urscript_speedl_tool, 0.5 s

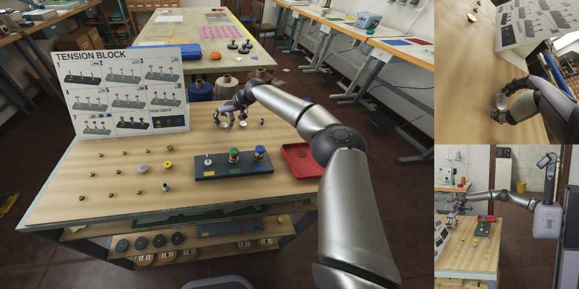R 27 446 529, -2 100 1, -88 -2 48, 41, tips 13 13 105, 20 66 106, 5 66 105, -8 34 55. Base. Head -7 47. Camera 471, 0 73 68, 100 0 0

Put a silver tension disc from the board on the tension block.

speedl(in_tool([0.000, 0.000, 0.001, 0.00, 0.00, 0.00]), a=5)
rq_move(212)
set_thumb([0.000, 0.016, 0.000])
set_index([0.000, -0.018, 0.000])
set_middle([0.000, -0.018, 0.000])
set_ring([0.000, 0.000, 0.000])
set_base([0.000, 0.000, 0.000])
set_head([0.00, 0.00])
